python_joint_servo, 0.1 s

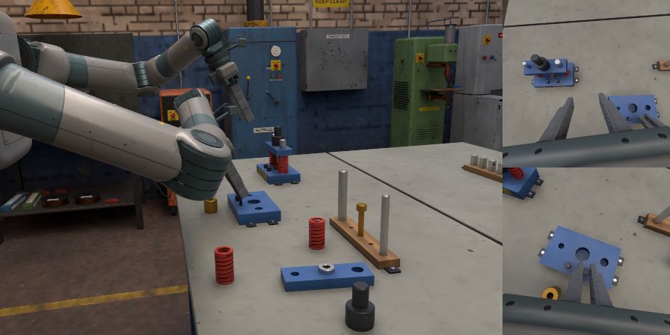R joints 64 6 -78 102 -141 96 73, 606 107 66, 44 11 -89, 22 -98 -1, 13. L joints 74 49 -59 112 -116 100 59, 665 300 235, 42 4 -91, 10 -100 0, 54. Torso joints 749. Base. Camera 406 -967 398, 20 95 -24, 98 -22 -3
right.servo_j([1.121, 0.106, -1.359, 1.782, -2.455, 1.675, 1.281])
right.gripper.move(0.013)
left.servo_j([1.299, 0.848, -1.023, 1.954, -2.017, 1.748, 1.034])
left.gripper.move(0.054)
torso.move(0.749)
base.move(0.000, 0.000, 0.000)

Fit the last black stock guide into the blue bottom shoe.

right.servo_j([1.105, 0.109, -1.373, 1.769, -2.473, 1.653, 1.278])
right.gripper.move(0.000)
left.servo_j([1.299, 0.848, -1.023, 1.952, -2.018, 1.747, 1.033])
left.gripper.move(0.053)
